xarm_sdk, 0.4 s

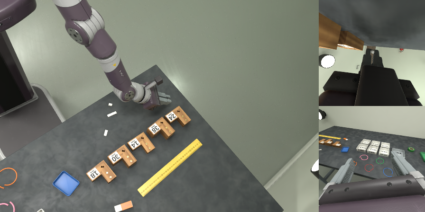R 294 -328 256, 91 31 -26, 37 -90 22, 94. L 497 509 45, 30 74 -60, -93 37 0, 9. Camera 809 31 1131, -25 36 -90, 57 81 17
right.set_servo_cartesian([293.8, -327.7, 255.8, 139.6, -70.1, 60.8])
right.set_gripper_position(850)
left.set_servo_cartesian([497.2, 508.9, 44.7, -179.7, 53.1, -111.7])
left.set_gripper_position(82)

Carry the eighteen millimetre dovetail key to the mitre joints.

right.set_servo_cartesian([293.7, -327.9, 255.7, 139.5, -70.1, 60.9])
left.set_servo_cartesian([515.0, 452.0, 92.4, -167.6, 35.0, -89.2])
left.set_gripper_position(3)
